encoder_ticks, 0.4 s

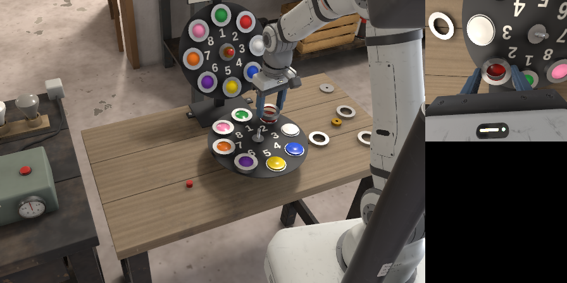R joints -13 23 113 0 44 -8, 525 106 110, 0 0 -100, -35 94 0, 58. Torso joints 451. Camera -356 446 847, 72 -15 -68, -18 -98 2
1901,2313,3331,2046,2548,1961,58,451

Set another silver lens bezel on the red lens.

1903,2324,3332,2045,2536,1957,52,451
